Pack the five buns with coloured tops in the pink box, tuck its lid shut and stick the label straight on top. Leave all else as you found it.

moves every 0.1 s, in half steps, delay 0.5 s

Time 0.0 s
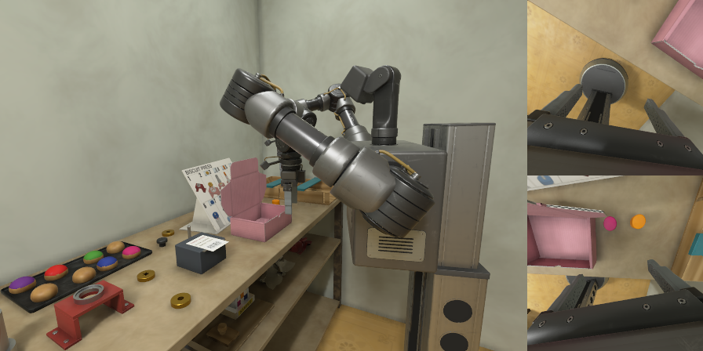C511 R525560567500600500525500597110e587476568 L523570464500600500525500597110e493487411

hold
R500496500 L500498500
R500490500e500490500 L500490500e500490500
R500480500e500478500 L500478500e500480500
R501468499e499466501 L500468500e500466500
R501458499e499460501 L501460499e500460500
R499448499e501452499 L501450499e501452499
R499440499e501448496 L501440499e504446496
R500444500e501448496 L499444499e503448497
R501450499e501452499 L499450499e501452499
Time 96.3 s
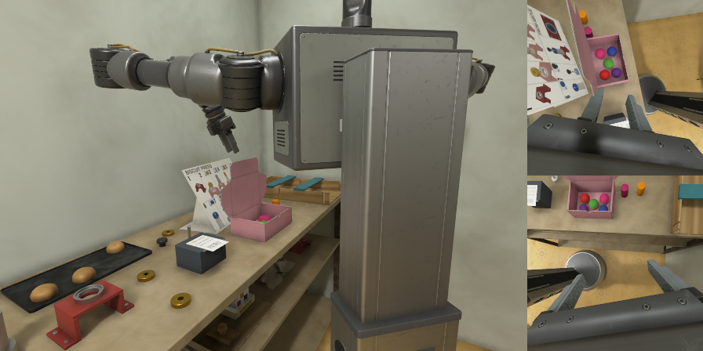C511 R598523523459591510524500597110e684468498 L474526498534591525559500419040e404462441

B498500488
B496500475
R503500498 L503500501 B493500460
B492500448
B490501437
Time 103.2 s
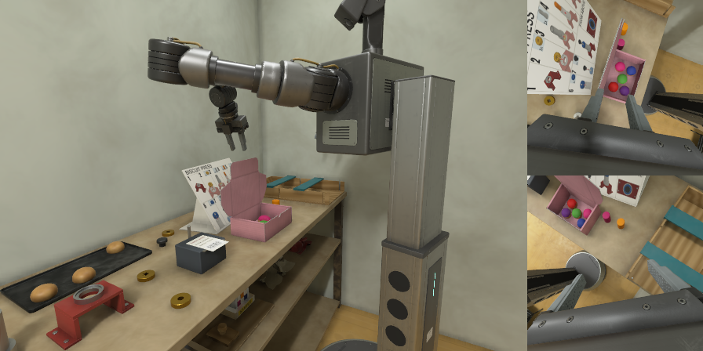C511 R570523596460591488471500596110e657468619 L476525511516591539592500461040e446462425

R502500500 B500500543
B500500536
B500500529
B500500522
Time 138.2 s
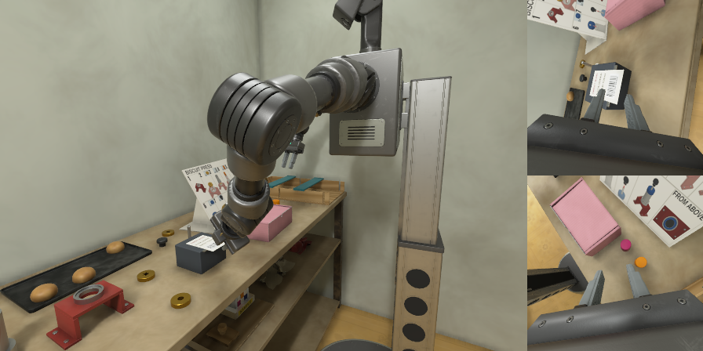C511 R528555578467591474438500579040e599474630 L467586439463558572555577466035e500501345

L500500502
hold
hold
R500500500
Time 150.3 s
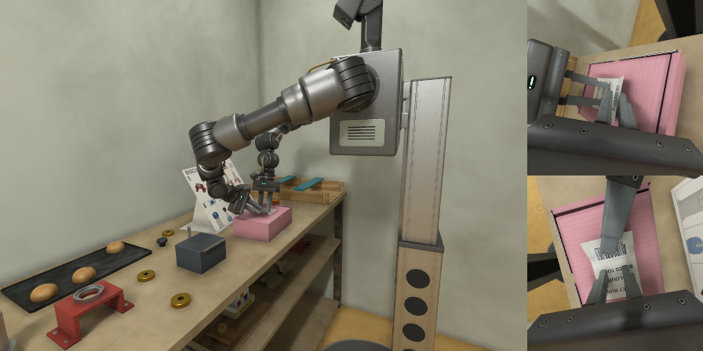C511 R500593528489597479411500546026e535497589 L495589518569559542470576443014e466514436

R493486485 L473458448482462491500
R482486465 L475462449475452486500
R476494453 L480468453473446484500
R479504457 L478474455473444484500
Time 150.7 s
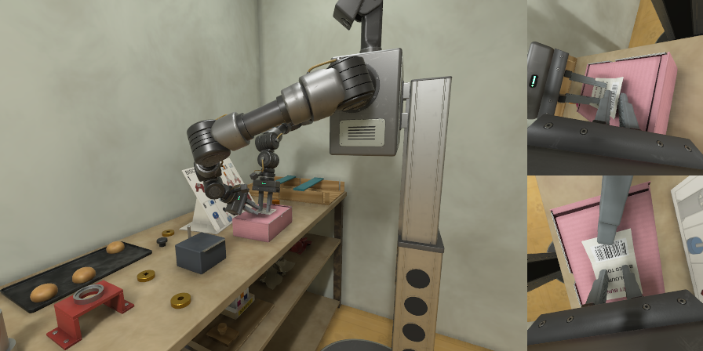C511 R500593528489597479411500546026e535497589 L493588514569558542471576443014e465513433

R485510472 L479474457475444484516
R494516487 L479476459473442484500
R500514498 L479476459473442484532
L479476457473444484500
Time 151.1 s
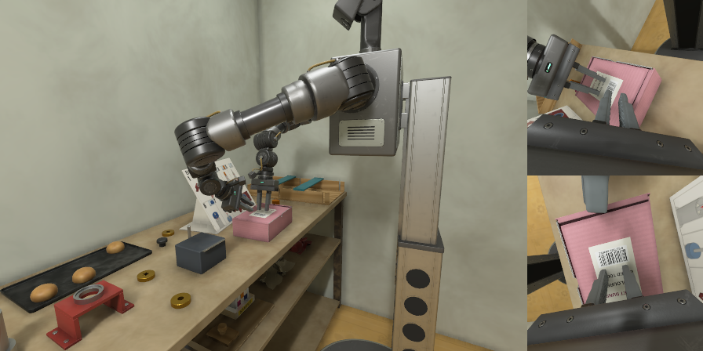C511 R497591524489597479411500546026e533496587 L488581504561560552492570429014e464512415

R502506500 L478478455473444484527e514476439
L478478453473444484500e511470447
R502500500 L476476453473444484518
R502488500 L478478453473444484500
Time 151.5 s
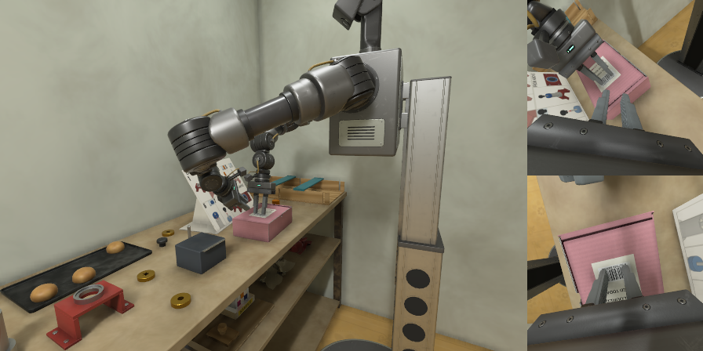C511 R495593519489597479411500546026e530498581 L483576495546564561528555421028e467512397

R502476500 L478478453473444484514
R500468500 L480478451473444484500
R502474500e496478501 L479476449473444484510
Re498484502 L479476449473444484500
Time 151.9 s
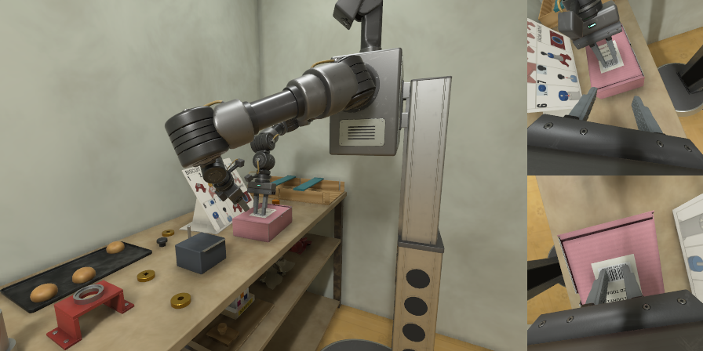C511 R495593519489597479411499546026e530498581 L480572488531571564557539428062e470508385

R500496502 L480478451473444484507
L482480454473448486500
L486484462478458488503
L489488473485470492500
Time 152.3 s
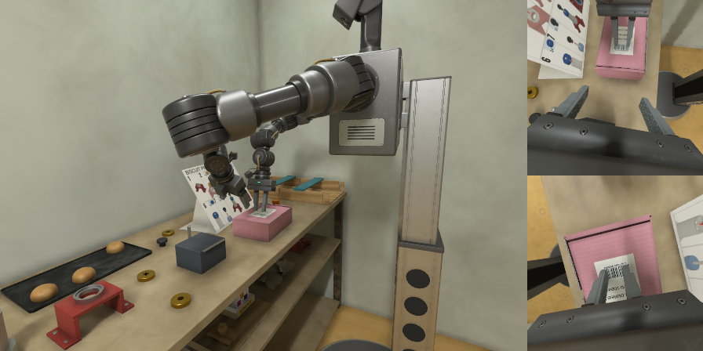C511 R495589518489597479411500546026e530496581 L475567477514580558587518453097e472502377

L495494485491482495500
hold
L500500498
L500500500
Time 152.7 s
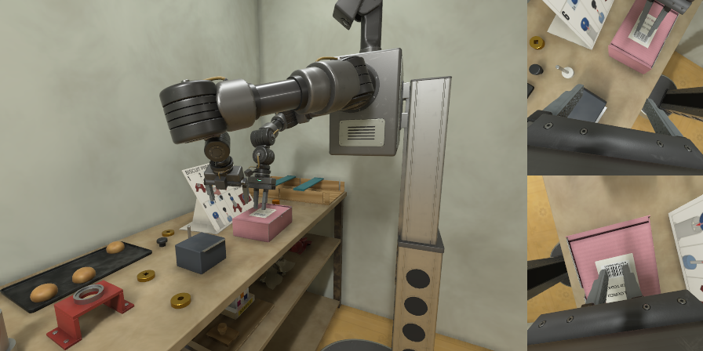C511 R495588519489597479411500546026e530494582 L471563468504588547599504485110e472496375

hold
R500498500
R500488500
R502474502
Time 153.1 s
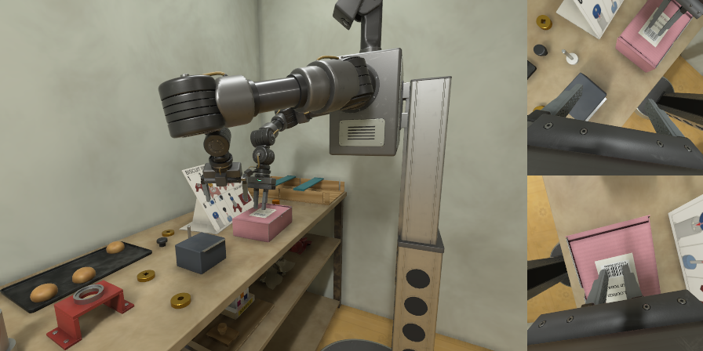C511 R495588519489597479411500546026e530494582 L470562465501591542600500496110e471494375

R508450513498502500500
R515434528498506502507
R529434552496512503500
R543446574495516505527e559462587
R552462591493518505500e577474599
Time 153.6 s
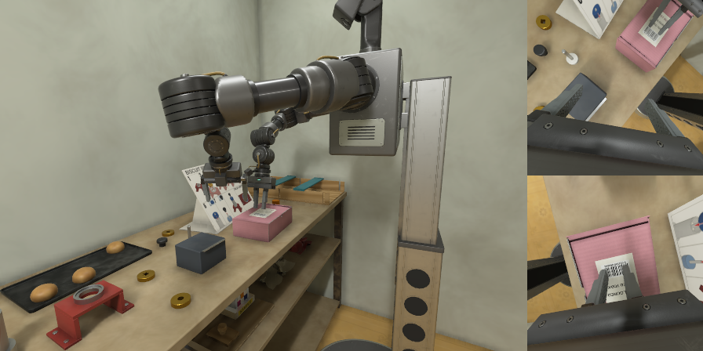C511 R495587519489597479411500546026e530493582 L470562465501591542600500496110e471494375

R555472596493520505526e590482601
R555476596493520505500e599490595
R557478596493520505520e609490591
R557478596493520505500
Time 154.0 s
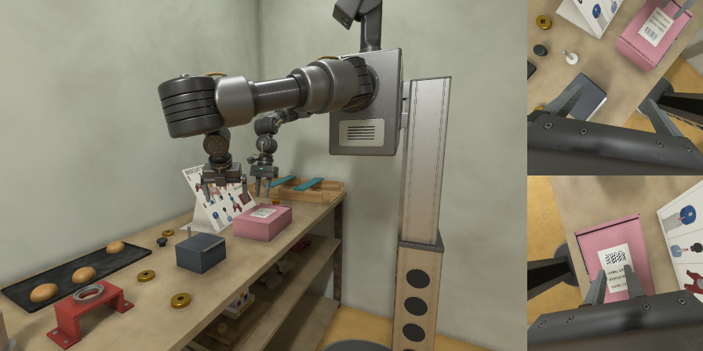C511 R499575525487597478414499550039e533486589 L470562465501591542600500496110e471494375

R557480596493520505513
R555478596493520505500
R553478597493520505508
R549478589495518505500
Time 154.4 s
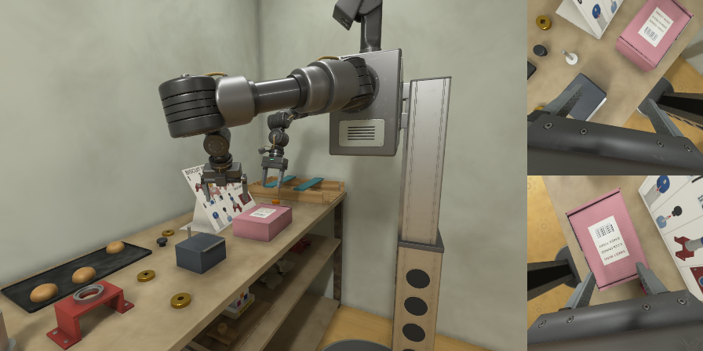C511 R509569544479595476421499561079e550482608 L470562465501591542600500496110e471494375

R546482580495516505503e612490530
R534486557496512503500
R520492537496508501500
R509496517498504500500
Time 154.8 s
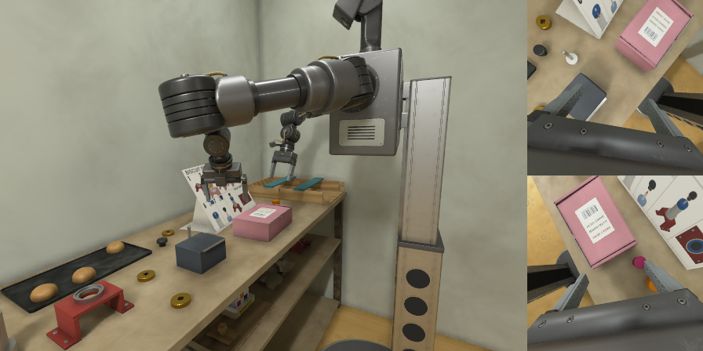C511 R519565562472593474430499572105e573481623 L470562465501591542600500496110e471494375

hold
R500500500
hold
hold
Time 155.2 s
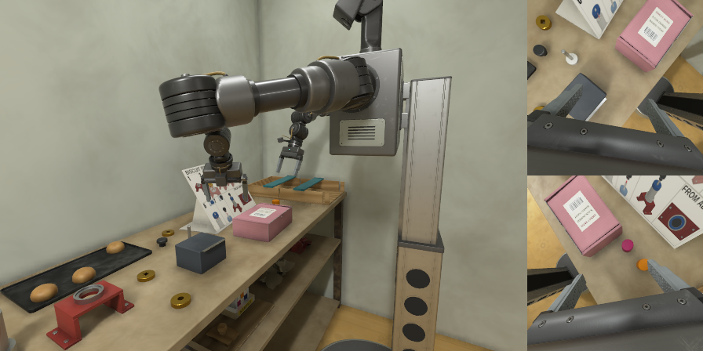C511 R527562576467591474438500578110e595480630 L471562465501591542600500496110e471494375

hold
hold
hold
hold
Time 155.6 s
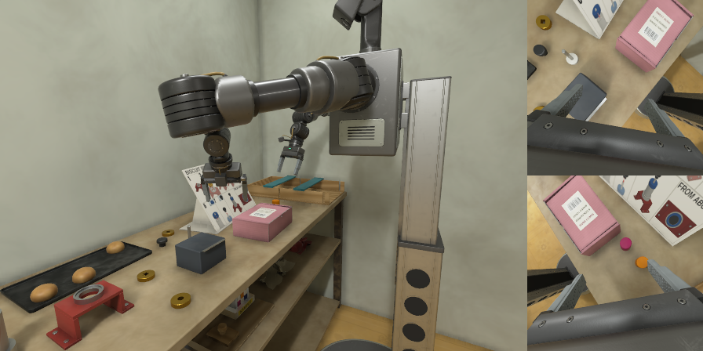C511 R528562578467591474439500579110e598480631 L470562465501591542600500496110e471494375

hold
hold
hold
hold
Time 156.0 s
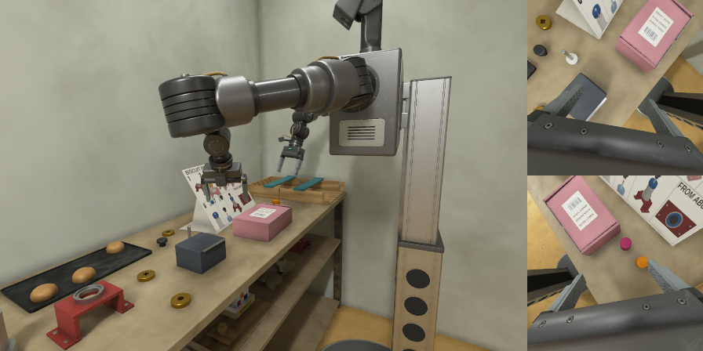C511 R528562578467591474439500579110e598480631 L470562465501591542600500496110e471494375

hold
hold
hold
hold
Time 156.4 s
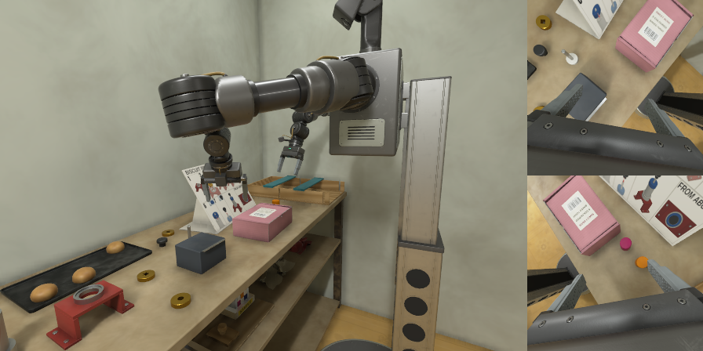C511 R528562578467591474439500579110e598480631 L470562465501591542600500496110e471494375

done
